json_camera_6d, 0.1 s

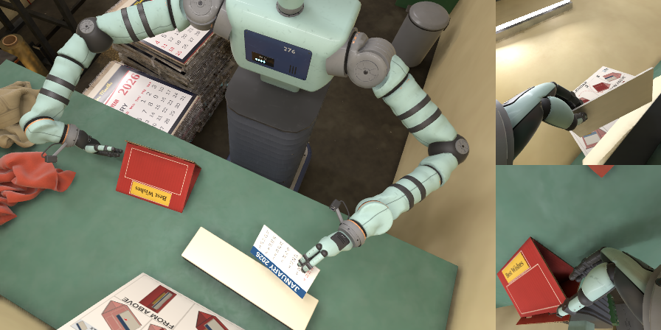R -384 -35 957, 97 23 1, -4 13 99, 40, tips 9 -7 104, 18 42 103, 4 50 105. L 128 228 747, -66 68 32, 46 2 89, 0, tips 13 -36 102, 19 -46 104, 4 -47 104. Base. Camera 904, 2 -44 -90
{"right": {"position": [-0.384, -0.035, 0.957], "rotation": [-0.225, 0.965, -0.138, -0.043, 0.131, 0.990], "gripper": 0.040, "thumb": [0.009, -0.007, 0.104], "index": [0.018, 0.042, 0.103], "middle": [0.004, 0.050, 0.105]}, "left": {"position": [0.128, 0.228, 0.747], "rotation": [-0.594, -0.734, 0.330, 0.463, 0.025, 0.886], "gripper": 0.000, "thumb": [0.013, -0.036, 0.102], "index": [0.019, -0.046, 0.104], "middle": [0.004, -0.047, 0.104]}, "base": [0.000, 0.000, 0.000]}

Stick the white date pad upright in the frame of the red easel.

{"right": {"position": [-0.384, -0.035, 0.957], "rotation": [-0.225, 0.965, -0.138, -0.043, 0.131, 0.990], "gripper": 0.040, "thumb": [0.008, -0.007, 0.104], "index": [0.018, 0.042, 0.103], "middle": [0.004, 0.050, 0.105]}, "left": {"position": [0.112, 0.210, 0.745], "rotation": [-0.601, -0.732, 0.320, 0.458, 0.013, 0.889], "gripper": 0.000, "thumb": [0.015, -0.051, 0.095], "index": [0.017, -0.034, 0.098], "middle": [0.004, -0.041, 0.101]}, "base": [0.000, 0.000, 0.000]}
